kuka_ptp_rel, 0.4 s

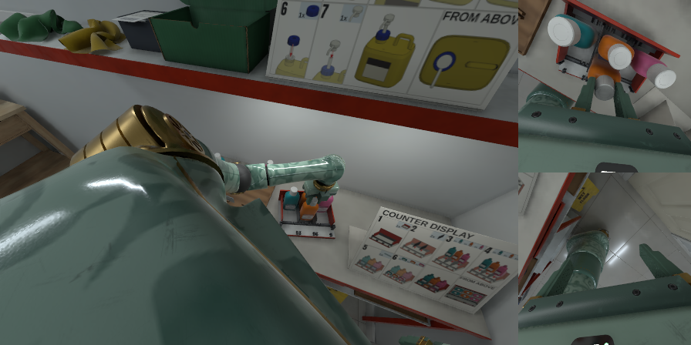R joints 17 43 -44 110 78 -110 81, 327 -249 187, 0 0 -100, 0 -100 0, 110. L joints 24 24 -33 87 72 -119 132, 423 230 179, 0 1 -100, 89 -45 -1, 31. Torso joints 619. Base. Head 57 51. Camera 55 63 791, 34 52 -78, 84 -55 0

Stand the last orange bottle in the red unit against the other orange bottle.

L: PTP_REL {A1 -0.25, A2 -0.16, A3 -0.20, A4 -0.79, A5 -1.03, A6 1.38, A7 -0.97}
L: GRIP(20.9)
